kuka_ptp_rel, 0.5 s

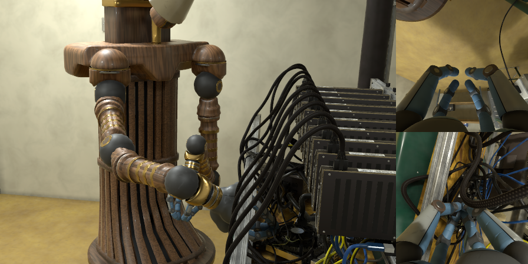R joints 29 74 -49 36 104 -81 -29, 969 -238 835, 27 82 -50, 78 12 61, 2, tips 0 -14 178, 9 -3 181, -1 7 182, -14 1 179. L joints -70 -6 23 140 8 -105 -52, 385 -107 607, 27 -42 -87, 28 89 -35, 28, tips 0 24 179, 24 0 179, 0 -24 179, -24 0 179. Torso joints 62. Camera 1798 -1111 1392, -77 58 -25, 60 80 2

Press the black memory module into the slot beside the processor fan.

R: PTP_REL {A1 0.08, A2 -0.26, A3 0.04, A4 0.03, A5 -0.09, A6 0.02, A7 -0.22}
R: GRIP(0.0)
R: SET_thumb({thumb_x 0.0, thumb_y -0.5, thumb_z -0.3})
R: SET_index({index_x -0.3, index_y 0.0, index_z -0.1})
R: SET_middle({middle_x 0.1, middle_y 0.7, middle_z -0.2})
R: SET_ring({ring_x -0.4, ring_y 0.0, ring_z -0.1})
L: GRIP(28.0)
